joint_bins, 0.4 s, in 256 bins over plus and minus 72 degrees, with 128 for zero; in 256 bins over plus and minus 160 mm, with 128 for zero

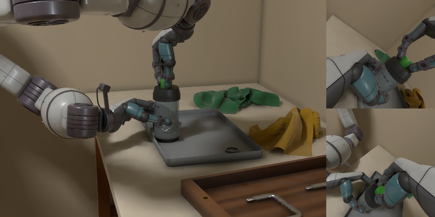R joints -36 119 65 96 132 -63 -62, 713 -298 178, 0 0 -100, 11 99 0, 21, tips 21 35 153, 29 76 154, 6 76 153. L joints 82 -8 -84 89 -32 -109 166, 710 -297 71, 91 -35 -24, -36 -93 0, 63, tips 22 -16 153, 29 -98 155, 6 -100 155. Torso joints 362. Camera 136 -1519 498, 41 87 -29, 91 -42 0

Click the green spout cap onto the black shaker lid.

130 128 128 128 128 127 129 14 128 128 128 128 128 128 128 128 128 128 128 128 128 128 128 128 102 128 128 128 128 128 128 128 128 128 128
